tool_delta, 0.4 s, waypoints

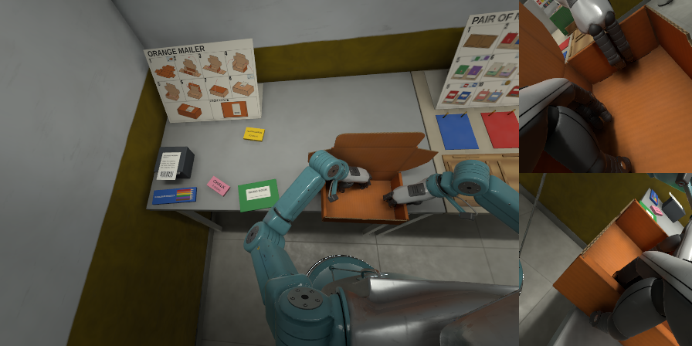R 335 801 198, 6 100 0, -100 6 7, 6, tips 15 37 123, 21 58 125, 4 58 123. L 205 810 262, 4 100 -8, -98 2 -20, 51, tips 15 -13 124, 21 -79 125, 4 -80 125. Base. Camera 1648, -14 91 38, 99 15 0

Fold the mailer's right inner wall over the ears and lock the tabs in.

R499501504500500500499t500500500i500500500m500500500 L500504513498502500498t497498500i500500500m500501502 B500500500
